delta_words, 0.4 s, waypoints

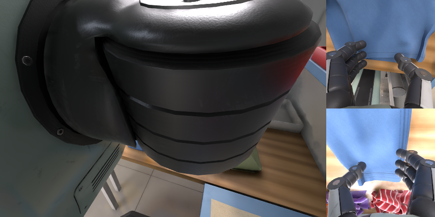R -39 430 628, 0 100 1, -96 -1 27, 59, tips 0 -39 145, 23 38 147, 0 37 146, -23 38 147. L -48 431 409, -2 100 1, 96 2 -28, 56, tips 0 38 146, 23 -36 146, 0 -36 147, -23 -36 147. Base. Camera 482, -3 58 82, 100 5 0

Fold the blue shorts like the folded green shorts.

R right 57 up 47 away 26 cw 2 tipright 1i500500499m500500500r500500500 L right 62 up 43 near 29 cw 2 tipright 1 close 1t500500499i500501500m500501500r500500500 B500500500
